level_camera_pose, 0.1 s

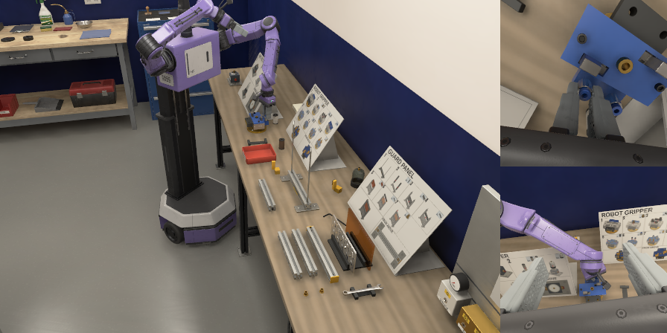R -48 579 2099, 79 57 23, 28 0 -96, 94. L 76 1054 2137, 0 100 1, -53 0 85, 16. Base. Camera 1138, -1 54 84, 100 2 0
R488645775579557523528500404094 L519763784500600501447500585016 B500500500

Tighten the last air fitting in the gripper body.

L519763783500600500516500599000
